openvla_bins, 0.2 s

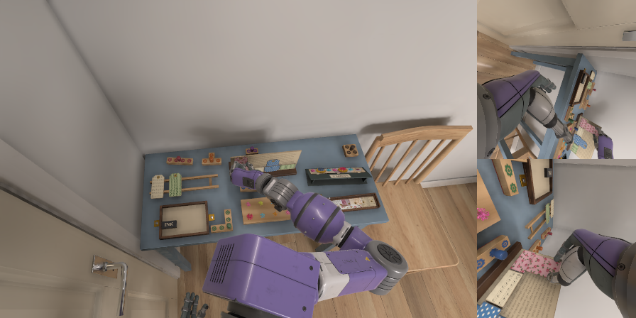R 8 23 958, -9 -52 85, -99 9 -5, 18, tips 15 23 124, 16 66 125, 7 45 63, -10 43 56. L -124 421 812, 28 -90 33, 52 -15 -84, 96, tips 15 12 123, 21 -106 124, 4 -106 125, -13 -107 122. Base. Camera 979, 0 -48 -88

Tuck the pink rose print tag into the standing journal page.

128 130 128 152 126 129 7 128 128 128 128 128 128 128 128 128 128 128 128 128 128 128 128 128 128 255 128 128 128 128 128 128 128 128 128 128 128 128 128 128 128
